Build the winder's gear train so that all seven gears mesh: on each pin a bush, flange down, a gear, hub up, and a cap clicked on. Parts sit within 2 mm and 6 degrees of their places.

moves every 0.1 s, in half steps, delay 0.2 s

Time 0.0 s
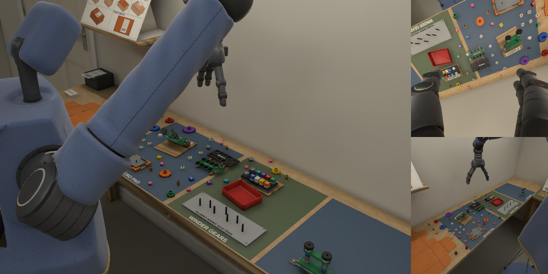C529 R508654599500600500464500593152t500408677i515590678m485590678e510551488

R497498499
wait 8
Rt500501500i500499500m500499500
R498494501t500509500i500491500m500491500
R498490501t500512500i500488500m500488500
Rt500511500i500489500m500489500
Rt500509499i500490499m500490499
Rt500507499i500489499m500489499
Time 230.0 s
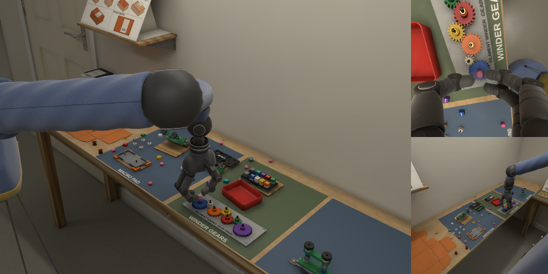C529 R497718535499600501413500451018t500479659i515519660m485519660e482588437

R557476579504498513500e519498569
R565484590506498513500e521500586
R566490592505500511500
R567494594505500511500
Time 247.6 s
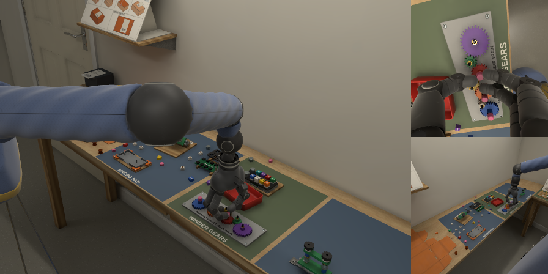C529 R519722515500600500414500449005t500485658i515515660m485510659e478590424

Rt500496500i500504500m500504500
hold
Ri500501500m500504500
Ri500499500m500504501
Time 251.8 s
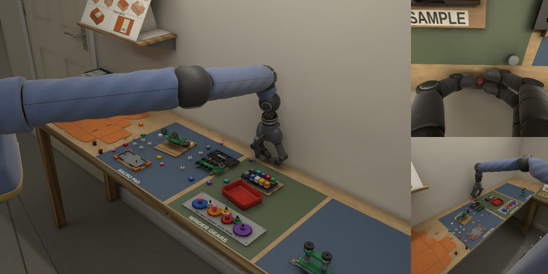C529 R565729603510599510432499573011t500483658i515516660m485516660e489614512

R496498500t500503500i500494499m500495500
Rt500499500i500495500m500501500
Rt500500499i500499500m500499499
Rt500502498m500498498
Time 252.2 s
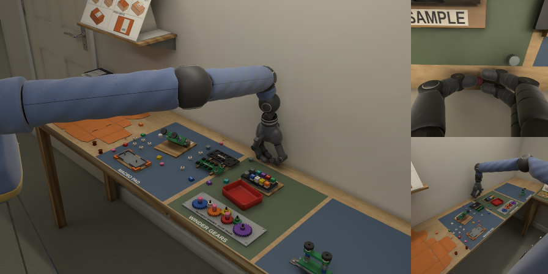C529 R564729603510599510432500573004t500484659i515509660m485513661e489614512

R498496501t500502499
R498486501m500497499
R498478501
R496480500
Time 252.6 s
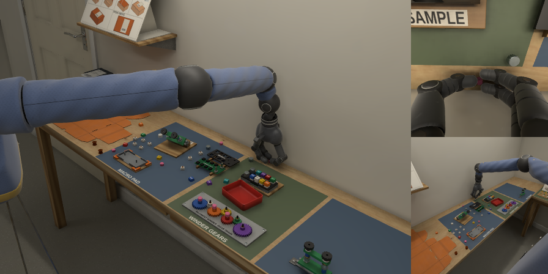C529 R565729603510599510432500573005t500484658i515510660m485514660e489614512

hold
hold
hold
R498478501
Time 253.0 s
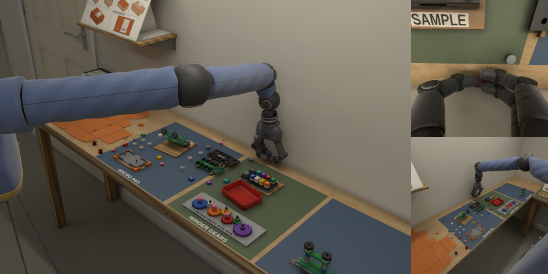C529 R564726603510599510432500573005t500484658i515510660m485513660e489612512

R496456497497500499500
R484442481493500499500
R466442459487500497500
R453450432483502497500
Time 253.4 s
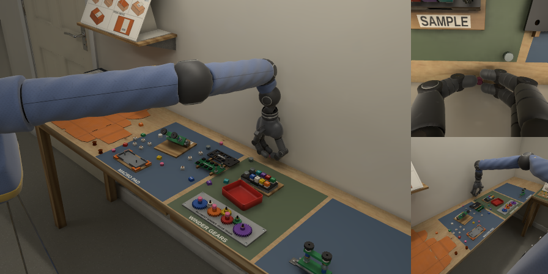C529 R563719601510599508432502573005t500484658i515510660m485513660e489608510

R446458411481502498500e502436450
R444472396484500499500e502436432
R443478390489502501500e503454411
R442490388495510503500e503480394
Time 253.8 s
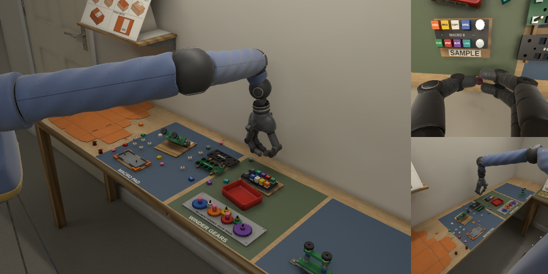C529 R553711583513599496433512573005t500484658i515510660m485513660e490594495

R444492387500520500500e496468394
R442498388504542498500e492476390
R438500390508564498500e492500386
R435506392510580497500e491524379
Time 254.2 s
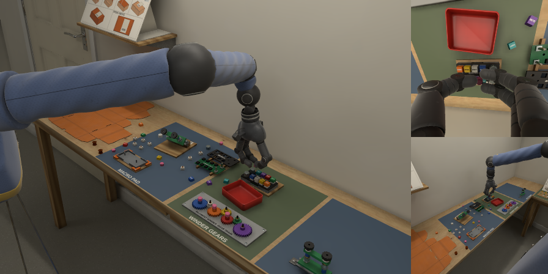C529 R542710560514599494446513583005t500484658i515510660m485513660e489587471

R436510394510588497500e486524382
R433516397510588497500e479504401
R436516407510582497500e477502409
R439516423508568498500e479514419
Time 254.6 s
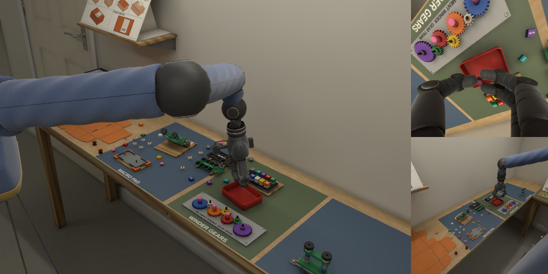C529 R529712537513599494503506600005t500484658i515510660m485513660e485589446

R446520437506552499500e483524430
R462524461503534501500
R479524479500518500500
R490514494500506500500
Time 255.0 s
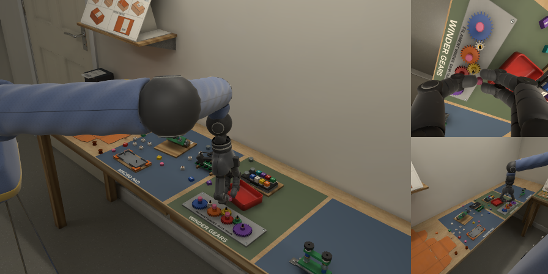C529 R518717523513599494541500591005t500484658i515510660m485513660e481592432

hold
hold
hold
hold
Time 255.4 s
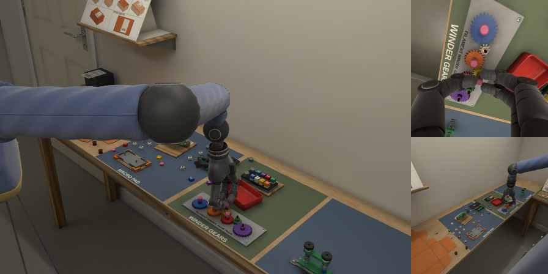C529 R517719522512599494544500590005t500484658i515510660m485513660e481593431

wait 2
R498498501
R498500501
R496502502
R496504502
R498504501
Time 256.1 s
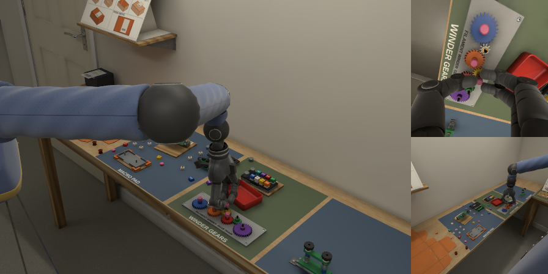C529 R517719522512599494544500590005t500484658i515510660m485513660e481593431

hold
R498500501
R496502502
R496504502
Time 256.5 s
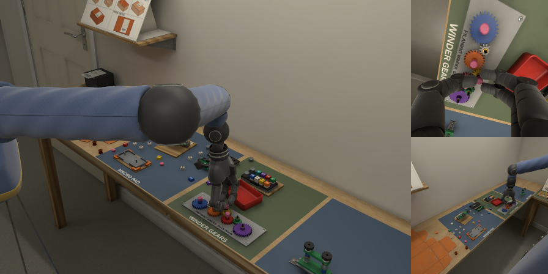C529 R517720522512599494544500590004t500485658i515510660m485513660e482594431

R496504502
hold
hold
Rt500501500m500499500
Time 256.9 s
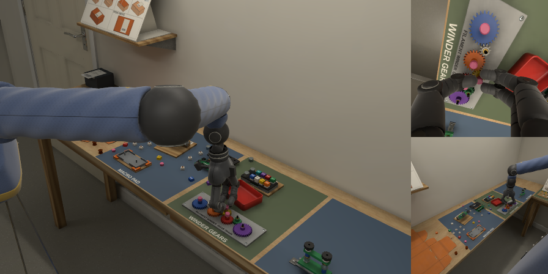C529 R517721522513599494544500590005t500484658i515510660m485513660e482595431

Rt500501500m500499500
Rt500498500i500502500m500502500
Rt500497500i500503500m500503500
Rt500495500i500505500m500505500
R498496501
Rt500499500i500505500m500502500
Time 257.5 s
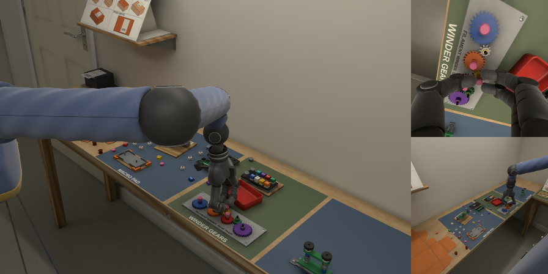C529 R517722523512599494544500590012t500481658i515513660m485516660e482595432

hold
hold
hold
R498486501t500499500i500502500m500502499
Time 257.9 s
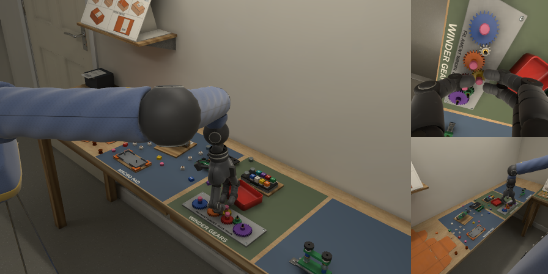C529 R517721523512599494544500590015t500480658i515517660m485518660e482595431

R498466501i500502500
R497456521501492502500m500502500
R495462558499480503500e512478546
R498472595499472503500e522480581
R499480619499470503500e527486603
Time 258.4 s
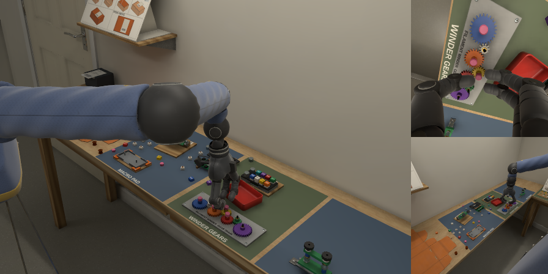C529 R517715525512599495540500592017t500480658i515519660m485519660e482591435

R499488628500472504500e526496606
R497492629502474504500e522500612
R495494630501476502500e518502612
R495494630501478502500e513502616
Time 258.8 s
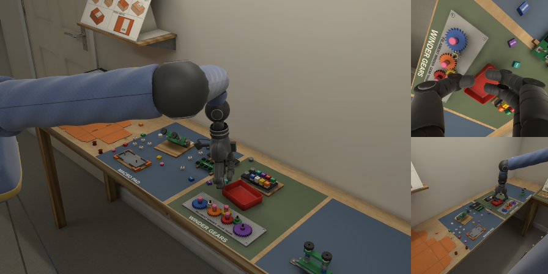C529 R517713550510599496520502598017t500480658i515519660m485520660e487588457

R496498631501478502500e509508616
R498498631503476501500e504510616
R497502629503476501500e499512614
R496502631503478501500e494514617
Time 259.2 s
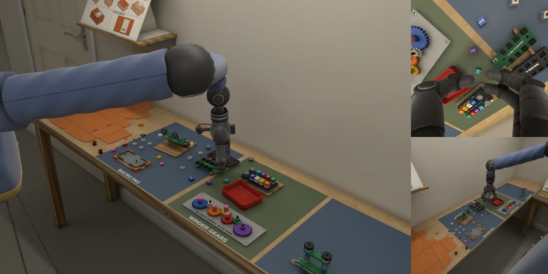C529 R517712578508600498503502600017t500480658i515519660m485520660e489588483

R495506630503478501500e489520622
R497506629502476499500e484520620
R496510627502476499500e478524618
R497516624502476499500e472528619
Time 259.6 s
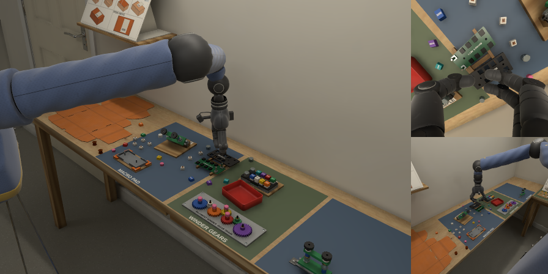C529 R517714605507600500487501599017t500480658i515519660m485520660e487591509

R497522611502474499500e470532611
R498526595502474499500e470530596
R498534564501478497500
R497540530501486497500
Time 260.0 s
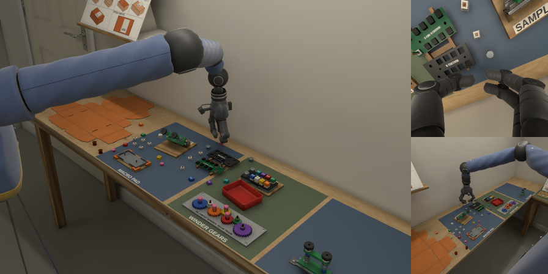C529 R517718630506600502468500595017t500480658i515519660m485520660e481596532

R499530507501494497500
R500512500502498499500
hold
R496498500
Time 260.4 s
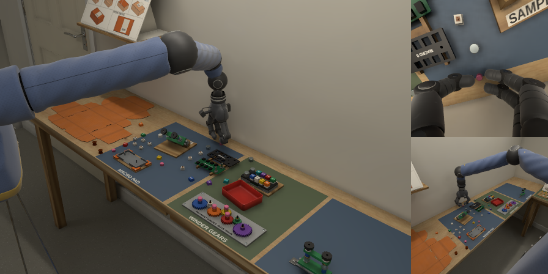C529 R517725637506600502460500592017t500480658i515519660m485520660e479600537

hold
hold
hold
hold
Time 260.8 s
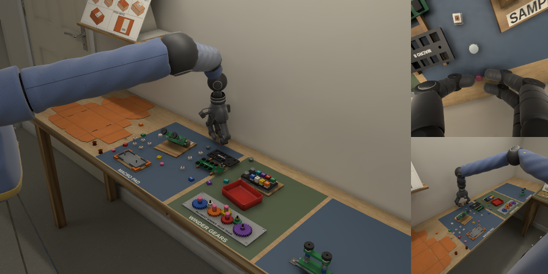C529 R517725637506600503460500592017t500480658i515519660m485520660e479600537

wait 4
R498506501t500501500i500499500m500499500
R500514500t500502499
R498518501t500505500i500495500m500495500
R498514501m500495500
R498506501i500495500m500495500
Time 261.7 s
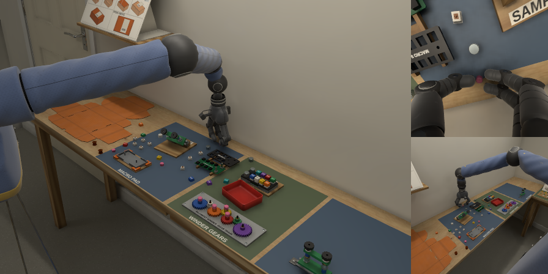C529 R517728637506600503460500592014t500482658i515518660m485518660e479602537

Rt500503501i500495500m500495500
Rt500498500i500495500m500501500
Ri500495500m500501500
Ri500495500
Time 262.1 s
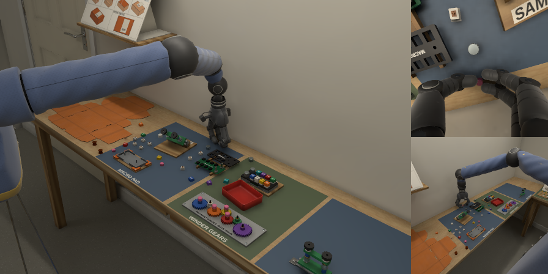C529 R517729637506600503460500592006t500484659i515512660m485514661e479603537

Rt500502499i500500499m500497499
hold
Rt500503500i500498500
R497486499t500501500i500499500m500499499
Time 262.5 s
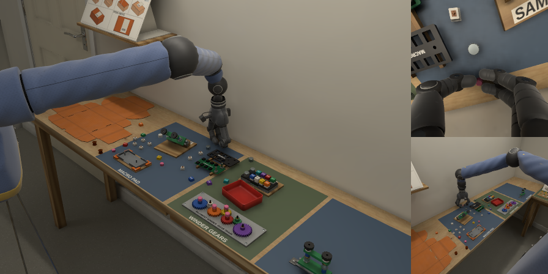C529 R517729637506600503460500592005t500484658i515509659m485514660e479603537

R497478499i500498500
R498482501t500502499m500498499
R496492502i500499500
hold
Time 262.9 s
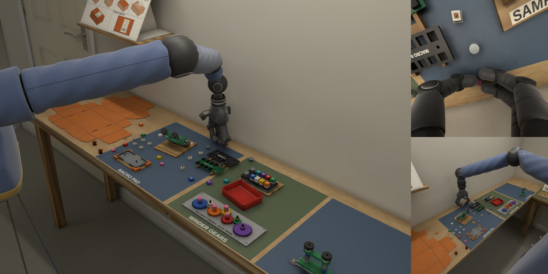C529 R517727637506600503460500592004t500484658i515508659m485514660e480601537

hold
R496482488500508500500
R495466471500518500500
R491458442500524500500
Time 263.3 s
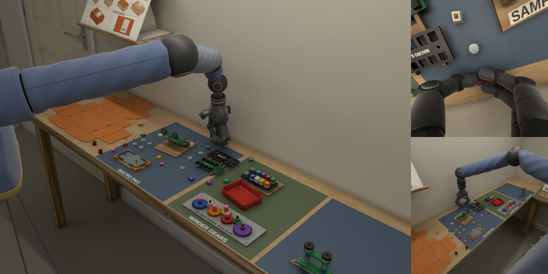C529 R517726636506600503462500592004t500485658i515507659m485514660e480600536

R488464417498526501500e524476423
R487468393498530501500e528476403
R483472381498532501500e528482390
R483478372499530503500e526490382
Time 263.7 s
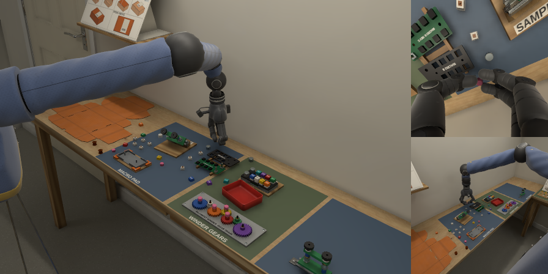C529 R515718620507600501480500598004t500485658i515507659m485514660e485594518

R482482370499528503500e521492380
R484484369498528501500e514492381
R482486370496528502500
R482488370496528502500
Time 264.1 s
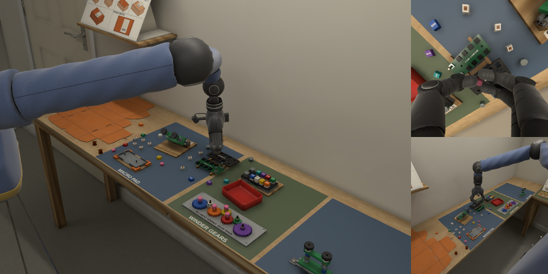C529 R512714593507600500502500600004t500485658i515507659m485514660e489591492

R481492369498528501500e498500380
R482494370498530501500e488474387
R482496370499530503500e482470393
R483498372498530501500e481490391
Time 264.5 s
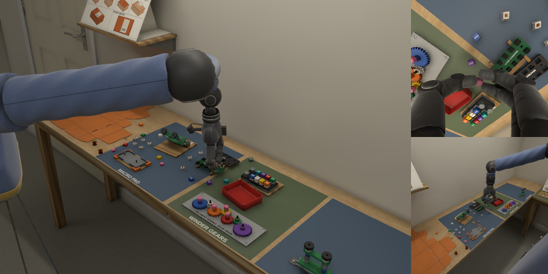C529 R509713565507600499522500597004t500485658i515507659m485514660e489588466

R483502377498530501500e480510389
R485508394498530501500e481516404
R488514412498530501500e483516426
R490522445498524501500
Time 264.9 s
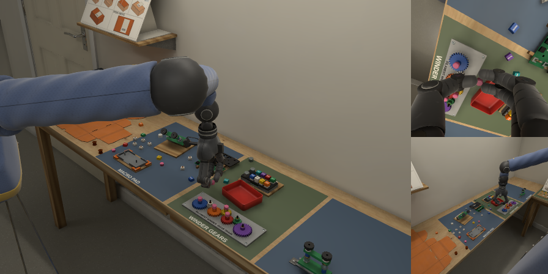C529 R506714539506600497543500590004t500485658i515507659m485514660e484587443

R494526474500516500500
R496518493500508500500
hold
hold
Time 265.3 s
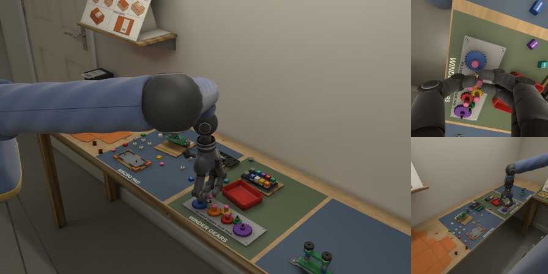C529 R505719531505600497555500584004t500485658i515507659m485514660e483591436

hold
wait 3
R496500502
R496502502
R496502502
